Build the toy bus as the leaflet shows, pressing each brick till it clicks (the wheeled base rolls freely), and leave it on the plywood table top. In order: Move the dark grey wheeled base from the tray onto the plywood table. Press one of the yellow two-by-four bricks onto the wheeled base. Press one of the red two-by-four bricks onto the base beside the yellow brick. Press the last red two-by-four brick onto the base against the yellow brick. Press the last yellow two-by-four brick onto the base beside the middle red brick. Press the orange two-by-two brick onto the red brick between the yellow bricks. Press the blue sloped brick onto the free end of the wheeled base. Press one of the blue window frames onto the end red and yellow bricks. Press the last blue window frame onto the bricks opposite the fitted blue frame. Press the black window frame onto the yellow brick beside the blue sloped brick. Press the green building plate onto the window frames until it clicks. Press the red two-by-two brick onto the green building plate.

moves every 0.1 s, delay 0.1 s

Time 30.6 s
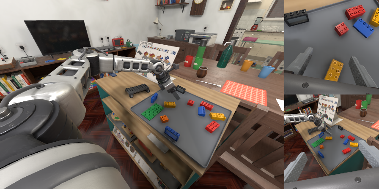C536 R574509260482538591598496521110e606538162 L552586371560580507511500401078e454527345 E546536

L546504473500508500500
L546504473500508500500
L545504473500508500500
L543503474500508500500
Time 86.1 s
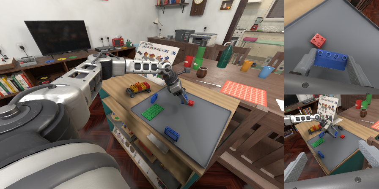C536 R574510260482538591598496521110e606538162 L553586367564576490484500401062e453531345 E546536

L451492521500488500500
L451492522500488501500
L451492522500488501500
L451492522500488500500
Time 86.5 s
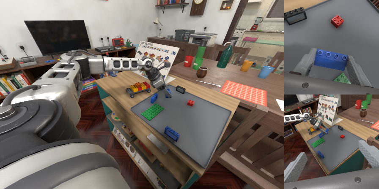C536 R574510260482538591598496521110e606538162 L531582377564577502503500400062e434530340 E546536

L451492522500488500500
L451492522500488500500
L451492522500488500500
L451492522500488500500
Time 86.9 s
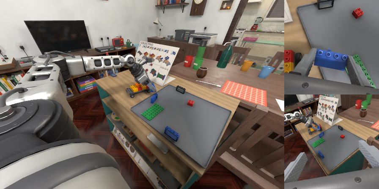C536 R574510260482538591598496521110e606538162 L509578386563576514521500402062e419530333 E546536

L451492522500488500500
L451493521500488501500
L453496520499488501500
L459501519500489500500
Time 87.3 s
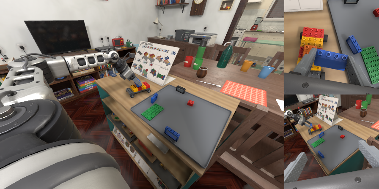C536 R574510260482538591598496521110e606538162 L488575396559577525539500408062e410530326 E546536

L466508515500491500500
L479517509500495500500e495503495
L491522504e499504499
L498519501
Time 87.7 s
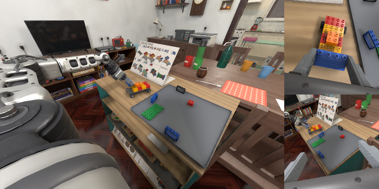C536 R574509260482538591598496521110e607537163 L478581400557577530547500412062e408530323 E546536

L500514500
L500508500
hold
hold
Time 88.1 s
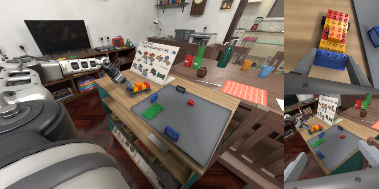C536 R574509260482538591598496521110e607537163 L477585400557577530547500412062e408530324 E546536

hold
L501505500
L501510500
L500512500
L500511500
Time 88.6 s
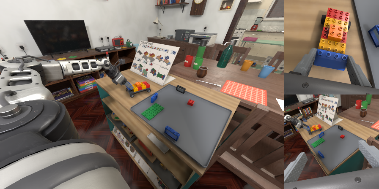C536 R574509260482538591598496521110e607537163 L478588400557577530547500412062e409530324 E546536

L502508501
L502504501
L501502500
L501502499
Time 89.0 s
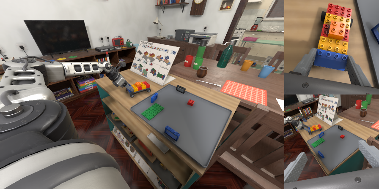C536 R574509260482538591598496521110e607537163 L478591400557577530547500412062e409531325 E546536

L500502500
L499501502
L499502501
L500502500
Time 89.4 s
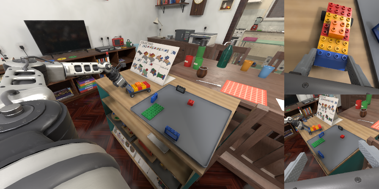C536 R574509260482538591598496521110e607537163 L478591401557577530547500412062e410531325 E546536

L500506499500499501500
L500511499499499502500
L499516499498500503500
L498521499497500504500
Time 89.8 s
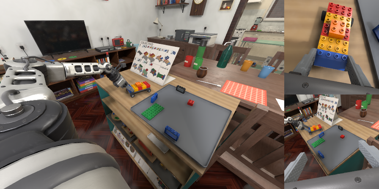C535 R574509260482538591598496521110e607537163 L479592401556577531547501412062e410531326 E546536

L497521498
L497518498
L497511498499500502500
L497503498500500501500
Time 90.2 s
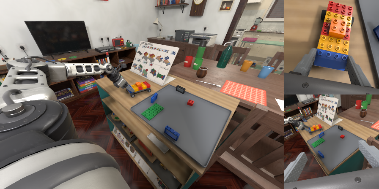C535 R574509260482538591598496521110e606537163 L479592401556577531547500412062e410531326 E546536

L499501499
hold
hold
L500501500500501500500
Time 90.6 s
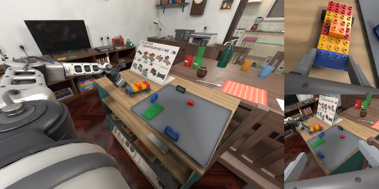C536 R574509260482538591598496521110e607537163 L478592400556577531548500412062e410531325 E546536

hold
hold
L500501500500500500515
hold
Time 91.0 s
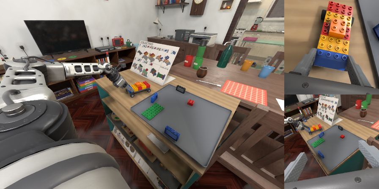C536 R574509260482538591598496521110e607537163 L478592400557577530547500412062e410531325 E546536

hold
hold
hold
hold
L500490500
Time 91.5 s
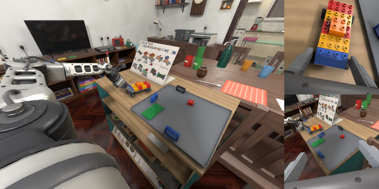C536 R574509260482538591598496521110e607537163 L478592400557577530547500412077e410531325 E546536

L501478499500499500500
L505469498500497500500
L512467494500495501500
L525478487499491501500
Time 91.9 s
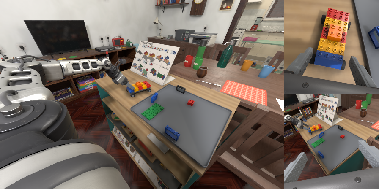C536 R574509260482538591598496521110e607537163 L480582400556577532550500413077e408530323 E546536

L536493481499488501500
L542504479499486500500
L542509479499485500500
L539510480500486500500
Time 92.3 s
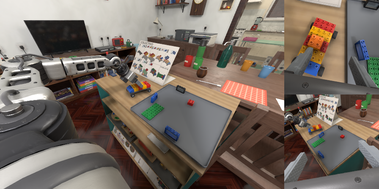C536 R574509260482538591598496521110e607537163 L496580391548578541565500424077e412530328 E546536

L535510481500487501500
L530509483499489500500
L526507486499490500500e522501515
L521506489499492500500e521499513
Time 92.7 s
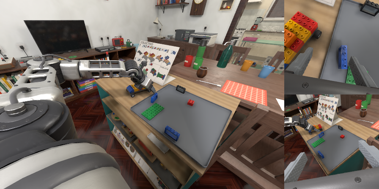C536 R574509260482538591598496521110e606537162 L510584383539579548578500437077e422532335 E546536

L517504491500495500500
L509503495
L503501498
hold
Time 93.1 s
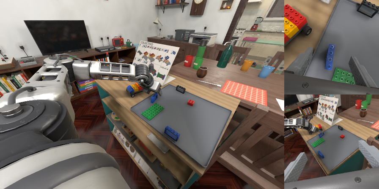C536 R574509260482538591598496521110e607537162 L516585380536579550582500442077e427532337 E546536

hold
L501512502500498500460
L503522505500497500460
L503523505500498500464
L502517503500499500500
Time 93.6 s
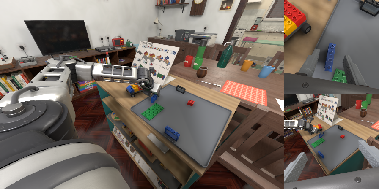C536 R574509260482538591598496521110e606537162 L517592381534579551583500444030e430534338 E546536

L501509501500499500500
L500503500
hold
hold
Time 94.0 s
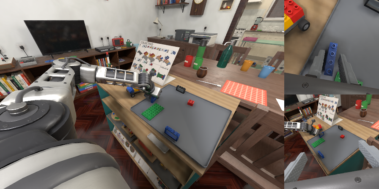C536 R574509260482538591598496521110e607537162 L518595382534579552584500445030e431535339 E546536

L500500500500500500470
hold
hold
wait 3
L500489501
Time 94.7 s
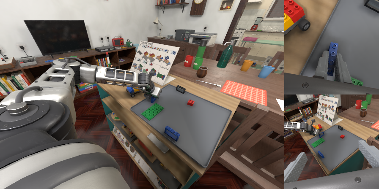C536 R574509260482538591598496521110e607537162 L518595382534579552584500445014e431535339 E546536

L499478503500502500500
L495475512499508500500
L491477522499514500500
L487480529499517500500
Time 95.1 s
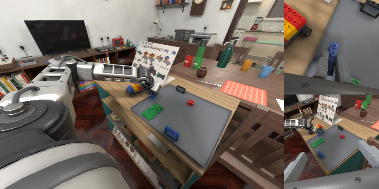C536 R574509260482538591598496521110e606537163 L516586386538579548579500438014e427532337 E546536

L486483532500518499500
L486486532500518499500
L486488530500517499500
L488491526500515500500
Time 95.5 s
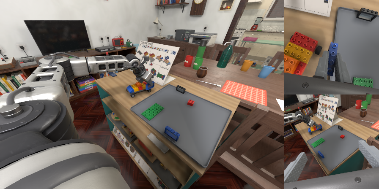C536 R574509260482538591598496521110e607537162 L510579400550579535560498420014e426531336 E546536

L491495521501512500500
L494503513501507500500
L497508506
L499506501
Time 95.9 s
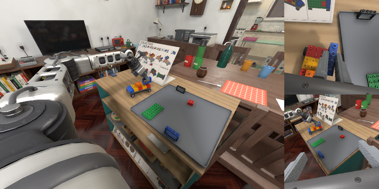C536 R574509260482538591598496521110e607537162 L506579407555579528548499412014e428532338 E546536

L500502500
hold
hold
L500503501
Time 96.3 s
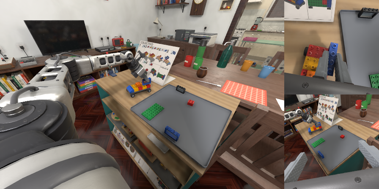C536 R574509260482538591598496521110e607537162 L506580408555579529548499412014e428532338 E546536

L500506501
L499507501499501500500
L499505500
L500503500
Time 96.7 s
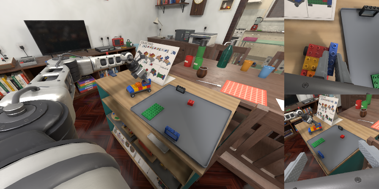C536 R574509260482538591598496521110e607537162 L506582408555579527547498412014e429533338 E546536

L500502500
L499502501
L499502502
L499503502
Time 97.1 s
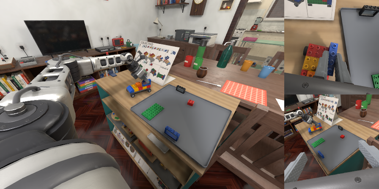C536 R574509260482538591598496521110e607537163 L506582408555579527547498412014e429533338 E546536

L500504500
L500506499500500501500
L500510499500500502500
L500515500499500502500
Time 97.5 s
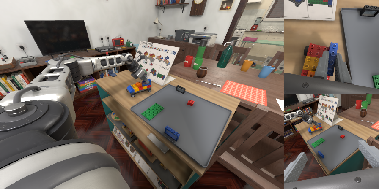C535 R574509260482538591598496521110e607537163 L506583409555579528547499412014e429533339 E546536

L500517500498500502500
L498517499498500503500
L498516499
L498510499499500502500
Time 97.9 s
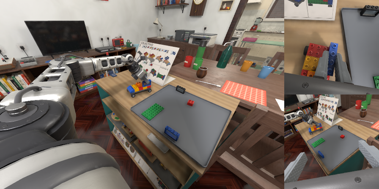C535 R574509260482538591598496521110e607537163 L507583409555579528547499412014e430533339 E546536

L498504499499500501500
L499502499
hold
hold
